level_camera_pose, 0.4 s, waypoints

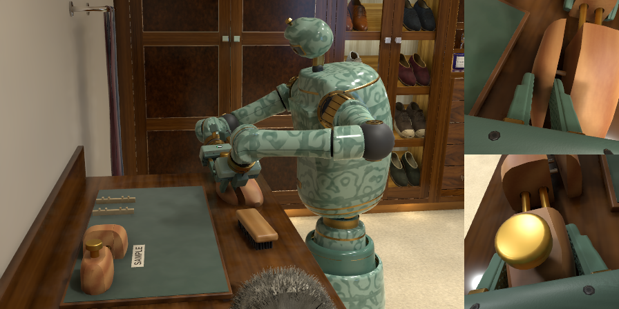R -9 482 1484, 30 51 -80, -94 1 -35, 55. L -8 460 1331, -24 75 62, 94 0 35, 19. Base. Camera 499, 0 27 96, 100 -1 0
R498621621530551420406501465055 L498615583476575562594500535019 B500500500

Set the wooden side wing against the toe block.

R498621621530551420406500465045 L499615583476575562593500535016
